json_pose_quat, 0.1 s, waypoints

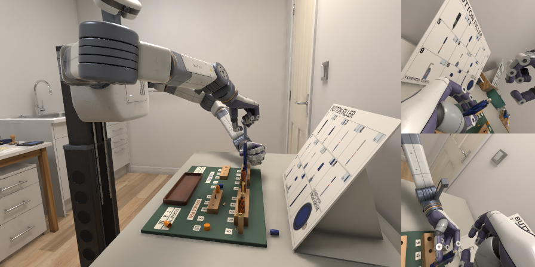R 544 -47 984, 19 13 -97, 61 76 22, 13, tips 17 27 106, 17 67 108, 7 44 74, -10 40 66, -21 39 59. L 546 -42 898, -39 -92 0, -92 39 1, 10, tips 15 -35 125, 24 -59 125, 6 -60 125, -10 -43 56, -22 -42 51. Base. Camera 570 -825 1121, -22 96 -18, 97 22 -3
{"right": {"position": [0.544, -0.047, 0.984], "rotation": [0.067, 0.334, 0.935, 0.093], "gripper": 0.013, "thumb": [0.017, 0.027, 0.106], "index": [0.017, 0.067, 0.108], "middle": [0.007, 0.044, 0.074], "ring": [-0.010, 0.040, 0.066], "little": [-0.021, 0.039, 0.059]}, "left": {"position": [0.546, -0.042, 0.898], "rotation": [0.592, 0.393, -0.587, 0.387], "gripper": 0.010, "thumb": [0.015, -0.035, 0.125], "index": [0.024, -0.059, 0.125], "middle": [0.006, -0.060, 0.125], "ring": [-0.010, -0.043, 0.056], "little": [-0.022, -0.042, 0.051]}, "base": [0.000, 0.000, 0.000]}

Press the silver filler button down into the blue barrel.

{"right": {"position": [0.543, -0.049, 0.984], "rotation": [0.008, 0.340, 0.936, 0.088], "gripper": 0.014, "index": [0.017, 0.066, 0.108]}, "left": {"gripper": 0.000, "thumb": [0.016, -0.044, 0.121], "index": [0.023, -0.055, 0.124], "middle": [0.006, -0.056, 0.123]}}
